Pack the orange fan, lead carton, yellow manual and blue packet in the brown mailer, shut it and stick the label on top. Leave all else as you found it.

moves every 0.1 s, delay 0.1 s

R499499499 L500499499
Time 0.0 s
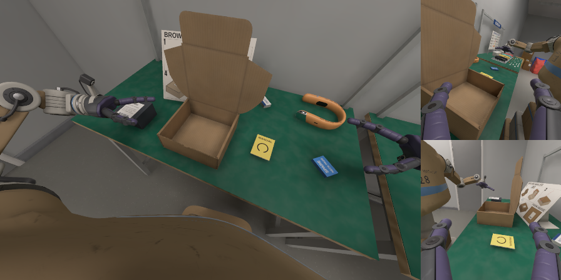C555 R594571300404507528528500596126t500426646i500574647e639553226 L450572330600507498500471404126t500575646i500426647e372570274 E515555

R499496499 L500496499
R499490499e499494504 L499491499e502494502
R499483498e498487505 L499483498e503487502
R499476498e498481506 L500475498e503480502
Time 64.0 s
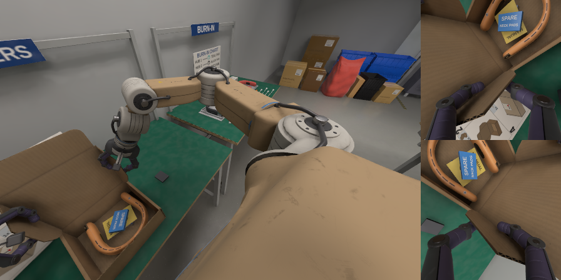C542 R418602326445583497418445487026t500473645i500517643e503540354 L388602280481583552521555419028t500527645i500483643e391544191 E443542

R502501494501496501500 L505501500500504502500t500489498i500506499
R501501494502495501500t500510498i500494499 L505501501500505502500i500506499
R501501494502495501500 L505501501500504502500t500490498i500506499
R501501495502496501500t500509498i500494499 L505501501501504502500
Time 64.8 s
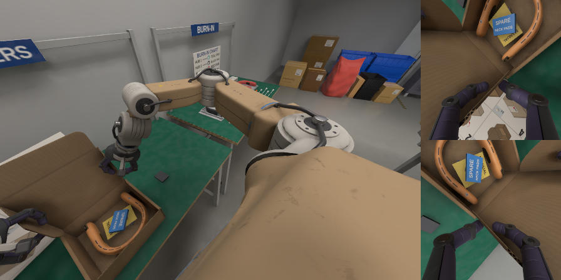C542 R418604323444583495421445472012t500481645i500509642e503541354 L391604280483583553506555417013t500520645i500490643e391545191 E443542

R501500496509486502500i500495500e500497500 L504500499499514509500t500491498i500505499
R502500496510484502500t500509498i500495499e501496501 L504500499498516510500t500491498i500505499
R503500496510485502500i500495499 L504501498498515510500i500505499
R505502496509486503500t500508498i500495499 L505502497500514510500t500492498
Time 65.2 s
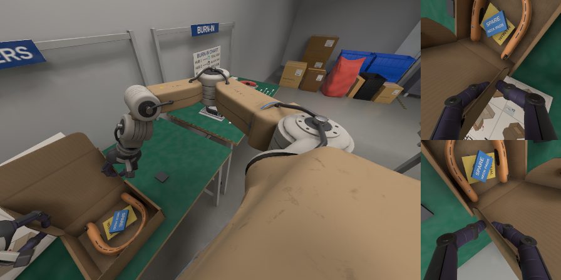C542 R419605322444582494431449450004t500485645i500506643e504540354 L392605280483582554481551416004t500515645i500494642e391544190 E443542

R506503495509488506500t500508498 L507503496502512510500i500505499
R511509491508491510500i500494498 L512508492505508511500t500493498
R516513489507495513500t500508498i500494498 L516513490509505512500t500492498i500506498
R516514489506498512500t500508497 L517514490511502512500
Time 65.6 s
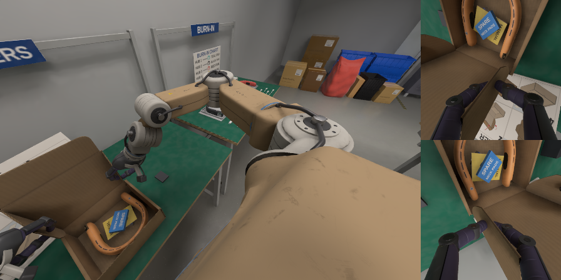C542 R422607319437577495444450434002t500487645i500505643e507542356 L395607278479578559462550422002t500514645i500495643e390546187 E443542

R513513490505499510500 L514513491510501511500e501525481
R509511492504498509500 L512512494510501511500t500492497e503524482
R508509494503498507500i500493497 L511511496509501511500t500494498i500504499e505527482
R507508495503498507500 L510510497509501511500t500498499i500501499
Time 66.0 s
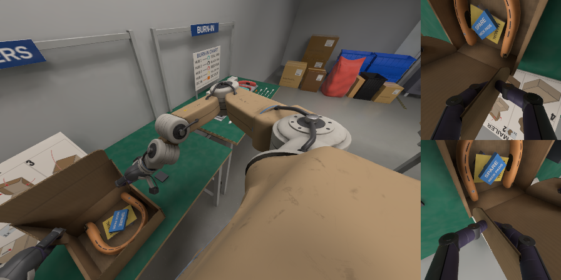C542 R426612317427568500453449428002t500487645i500505643e514551358 L399612275467565569452551429002t500514645i500495643e390555181 E443542

R506508495503498507500 L510510498509501511500t500501500i500499500
R505507496503498506500 L508509498509501510500t500503500i500497500e511532484
R505506496503498506500 L507509497508501509500e513532494
R505508495504498506500 L505510496509500511500e517535503
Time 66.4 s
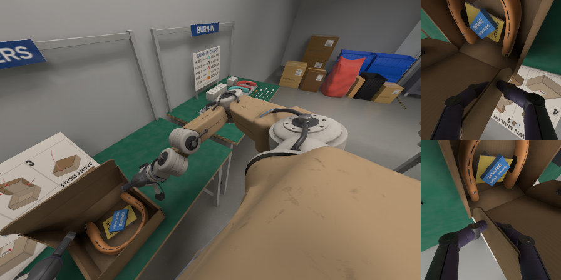C542 R428615315421561503458450424001t500486645i500504643e519558358 L403616275459553575444550434008t500518646i500493643e394567174 E443542

R506511495505497507500 L504512495509500514500i500499500e524542508
R508514496507496508500 L504516493510500517500t500499500e530546506
R509518497509496510500 L506520491510499519500t500499500e536548500
R510520497510496510500 L507521491510499519500e539544495
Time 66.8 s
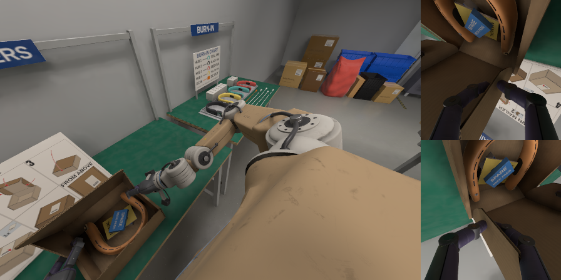C542 R431619314416554506465455418001t500486645i500504643e525567357 L404621273452536580434546440009t500518645i500492643e402582175 E443542

R507514498507497507500 L506515493507499513500t500499500e528529494
R503506499
L501500499t500498499
R500501498499500501500
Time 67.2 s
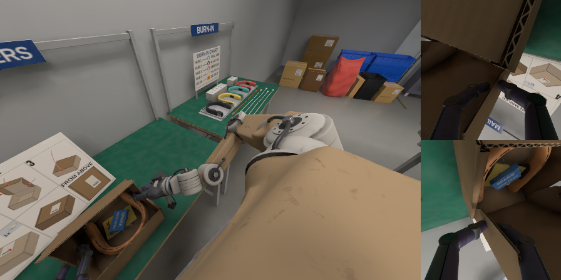C542 R433624315412546508471460413001t500487645i500505643e529577353 L406626271447523582429540443010t500519646i500492643e412594174 E443542

Lt500497499
hold
Rt500510496i500490495 L501499498500500501500t500500501i500493503
Rt500519491i500479487 L499503494499500506500t500494498i500503500e506506495
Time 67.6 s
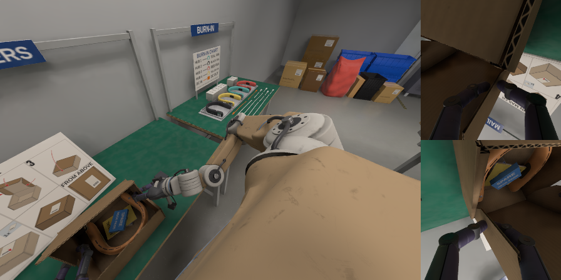C542 R433624314411546509470459414001t500487645i500505643e530578352 L406626271447522582428540443011t500518646i500491644e412594174 E443542

Rt500525487i500471480 L498507490498499510500t500486495i500515494e511510490
Rt500525486 L498506491498499508500t500478490i500528485e511509490
Rt500524487i500472481 L500502495499500504500t500481490i500525485e506504494
Rt500522489i500474484 Lt500480489i500527482e502502497
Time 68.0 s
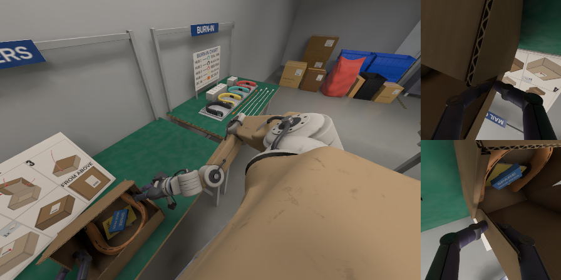C542 R433624315412546509470460414000t500489644i500504643e529578352 L405628268444519581426531441000t500511644i500495643e416597171 E443542

Rt500516493i500480489
R500499497t500505498i500493497 Lt500479489i500530480
R501499497t500499500i500501500
R502500496t500498500i500502500
R504502495t500501499i500500499
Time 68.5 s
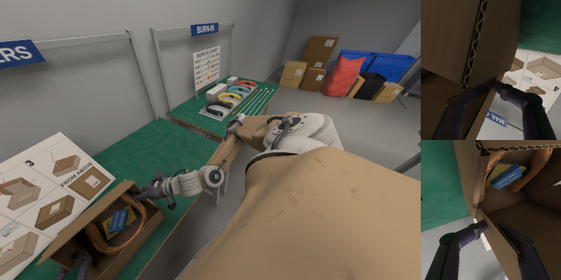C542 R433624314412546509470460414001t500487645i500505644e530578352 L405628268444519581425530441000t500510643i500495643e416597170 E443542

R512506490t500500499i500501499
R521509485t500498499i500504500e508511493
R525508485t500497499i500505500
R525504492t500494500i500508501 L501499499
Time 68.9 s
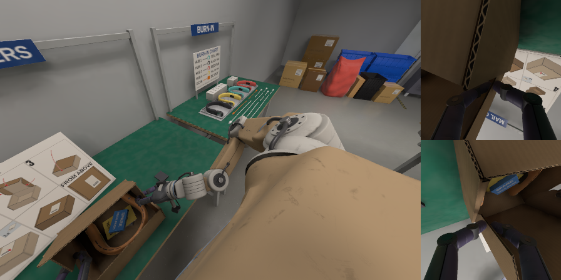C542 R438627311412546508471459414006t500484645i500507643e532581350 L405628268444519581425531441000t500510643i500496643e417597170 E443542

R529500508t500496501i500509502 L501502499501500502500
R531494522501498500500t500495502i500511503 L502505498503500504500e509508498
R526482526506490498500t500496501i500510502 L502507498504500505500e513510497
R516469523510482495500t500494501i500509502 L502507498503500505500e513509498
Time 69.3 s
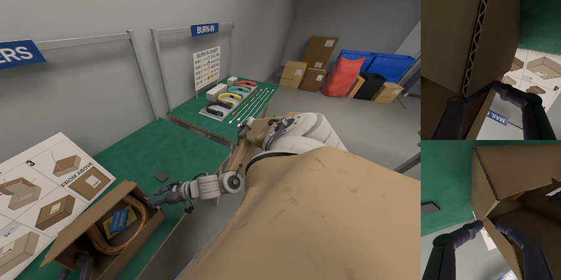C542 R449627314412546507472459413021t500479645i500516645e542579352 L405629268444516581424530442000t500510643i500495643e418599170 E443542

R508456516513476493500i500507501 L501504498502500503500
R502447512515473491500t500495500i500506501 L501502498
R494442507517471490500
R487441506518470489500t500496500i500505500
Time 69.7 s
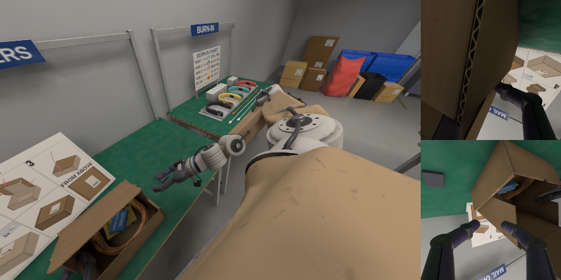C542 R453611320416553490497476403036t500473646i500525647e554552360 L405631268443511581423528442000t500510643i500496643e421601169 E443542

R480444503519470488500e463454508 Le500500500
R475447498519470488500t500496500i500505500e448452505
R474457486519469488500
R477471472518470489500t500496500i500504500
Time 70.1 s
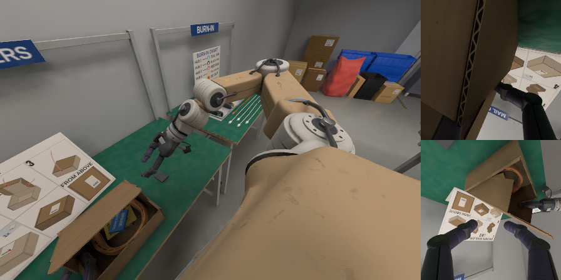C542 R446590321432568473537499407044t500469646i500530647e543534363 L405631268443511581423528442000t500510643i500496643e422601169 E443542

R477481456519470490500
R476488446518471491500
R477494446514478493500t500499500e431469464
R480498451509486495500i500501500 Li500531479
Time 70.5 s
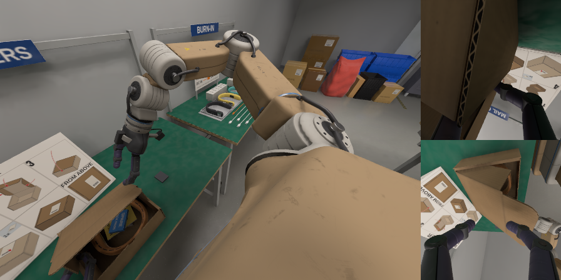C542 R437582306456584468572512432051t500466646i500534647e515518356 L405631268443511581423528442000t500510643i500495643e422601169 E443542

R483503456505491497500
R486506463503494498500
R491505476
R497501490
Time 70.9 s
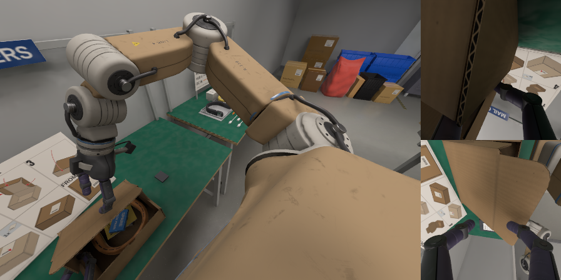C542 R430583288467589470583513446052t500465646i500534647e496512343 L406631268443511581423528442000t500510643i500496643e422601170 E443542

R501499498500500501500
R502499500
R502500500
R506506497501500502500
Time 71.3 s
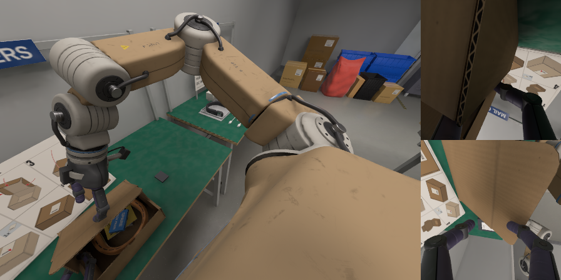C542 R429584286466590471583514447053t500465646i500534647e494513341 L405631268443511581423528442000t500510643i500495643e422601169 E443542

R512513493503500504500
R516518491504500505500
R516519491504500505500
R513522492505500507500
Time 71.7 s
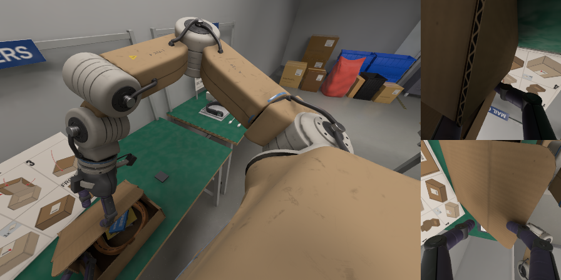C542 R433590283462589474582520447051t500465646i500533646e493515342 L406632268443511581423528442000t500510643i500495643e422601169 E443542

R510525494506500509500i500504501
R506527497507500511500e489514496 L500497500t500480489i500531477
R502527499508500512500i500507501
R497526502509500513500i500508501
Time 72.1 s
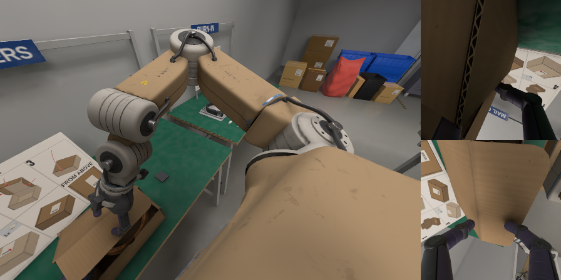C542 R436598282452585480579533449048t500465646i500530646e490519342 L406632268443511581423528442000t500510643i500496643e422601170 E443542

R493525505510500515500i500509502
R488521509510500515500i500508502
R485517511510500514500
R481511513509501512500t500505499i500494499
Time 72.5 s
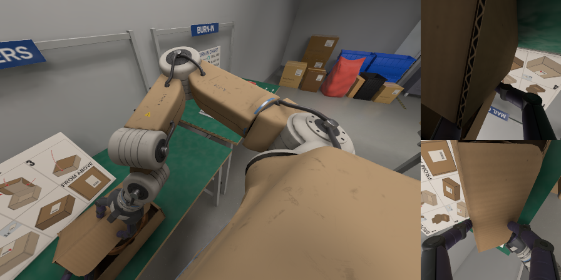C542 R431608285434575491569556455060t500462646i500538647e484530339 L405632268443511581423528442000t500510643i500496643e422601170 E443542

R481506513508501511500t500513498i500478496
R489503508504500505500t500508499i500482497
R501501501499500499500t500504500i500489499 Lt500481490i500529479
R508499496497500496500t500505500i500492499 Lt500483492i500527482
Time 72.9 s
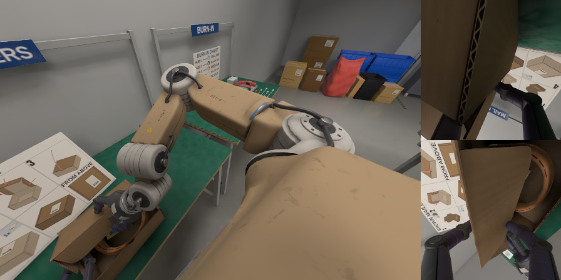C542 R425610288427568497563566460044t500469645i500530646e485535340 L405631268443511581423528442000t500510643i500496643e422601170 E443542

R509499495497500495500t500507499i500493499 Lt500487494i500522487
R507499496498500495500t500510498i500492498 Lt500495498i500509496
R506498496498500496500i500493499 L503498498t500501500i500499500e502501496
Rt500508499i500496500 L509495493e507504490
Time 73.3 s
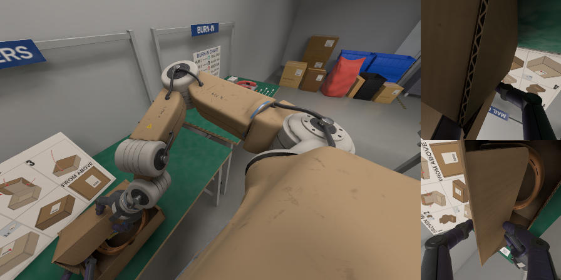C542 R428610287431572494567561457044t500466646i500527646e485533340 L406631268443511581423528442000t500511644i500495643e422601170 E443542

R503499498t500506499i500499500 L517493488e513506484
Rt500504499i500499500 L526491484t500500499i500500499e519508480
Ri500500499 L529490482t500501499i500499499e523509477
Rt500502500i500500501 L525490480e521506476
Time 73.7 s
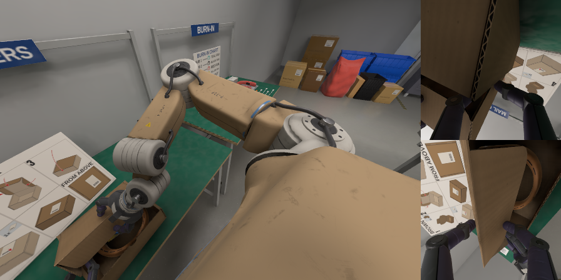C542 R429610287432573493568559457044t500467646i500528646e485533340 L412629264443511581423528442003t500513644i500493644e428604164 E443542

Ri500500501 L516492479t500503500i500497500e515502476
Rt500502500 L502494471t500500501e504493470
Ri500499500 L492495463i500495501e498486461
L490496471t500502501i500493502e497487470
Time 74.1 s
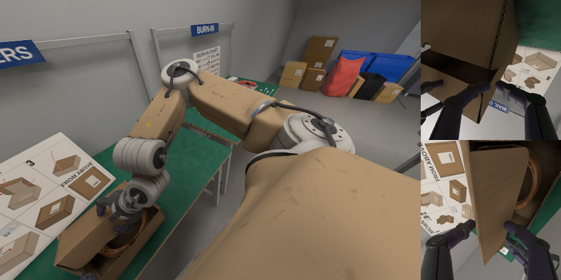C542 R429610287432573493568559457046t500467646i500530647e485533340 L418626254443512581423528442007t500515644i500491643e433604153 E443542

Ri500499499 Lt500504501i500493502e500495487
Rt500501500 L500499498t500504501i500494502
Lt500503501
R501500499i500499500 L501499499500500501500t500503501i500496501
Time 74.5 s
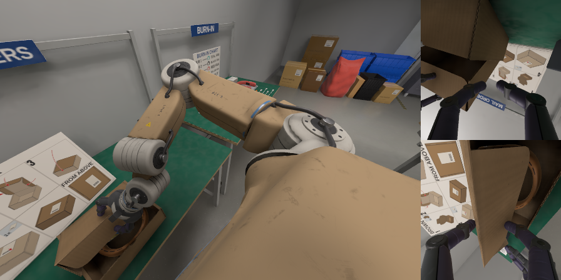C542 R429610287432573493568559457047t500467646i500530646e485533340 L415626247443511581423528442017t500518645i500484645e433601145 E443542

R506507496500499501500 L498499493497502507500
R512517492501498502500 L494500484493505514500
R513524491502499504500e496526497 L490500473488508523500
R511527491502499504500 L487500464485510530500
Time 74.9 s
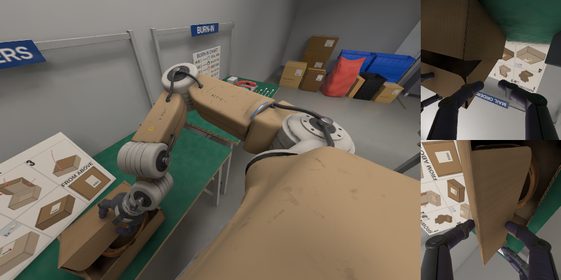C542 R430614285432573493568560458049t500466646i500532647e484536340 L414626244445510583419518444023t500520646i500481646e431599142 E443542

R510524493 L484500459483511534500
R510520494500500499500 L483501457482512536500
R507513495495500492500 L483500458482512535500
R506509496490500484500 L484500458481512535500
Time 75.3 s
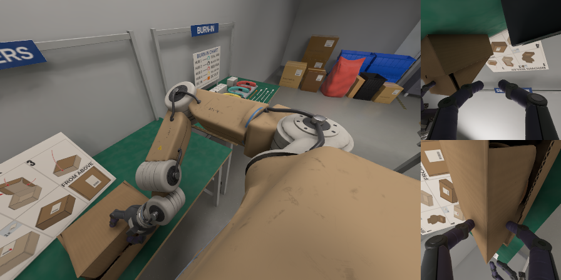C542 R435625283431572494567561459051t500465647i500533647e485547340 L407627226456507589417460462023t500520646i500480646e423581128 E443542

R505505498487500479500 L484500459482512536500
R505504499486500478500t500499500i500503500 L484500459482513536500
R504505499486499478500t500499499 L484499459482512535500
R504507499486499478500 L485499462483511533500
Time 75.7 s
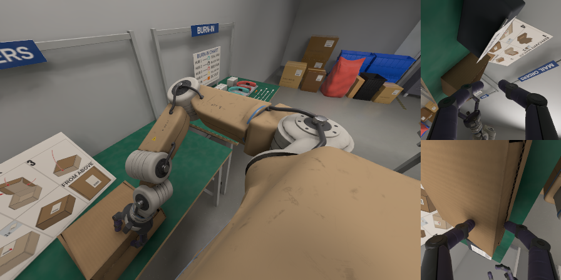C542 R437627281450585481579536451049t500465647i500530647e487544343 L401627211466511593440421488023t500520646i500480646e420570122 E443542

R502508500486500479500 L488499468486509528500
R502509501488500481500t500502500 L492499477490507520500
R501506501492500487500t500502500i500501500 L496498488494504511500
R502501500t500502500e497498497
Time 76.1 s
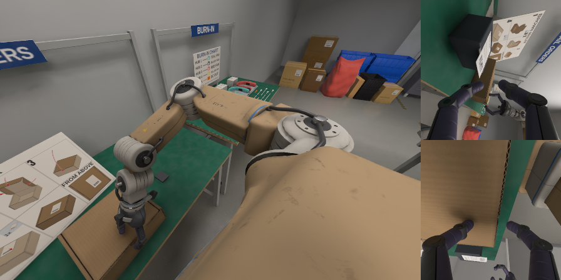C542 R438631281478591464585500447054t500464646i500534647e487545343 L396628197473519594478403513023t500520646i500480646e420560117 E443542

R502490499t500502500
R502480501500499500500t500502500
R497468509502496502500t500501500 L502499500
R492463520504491504500t500504500i500495500
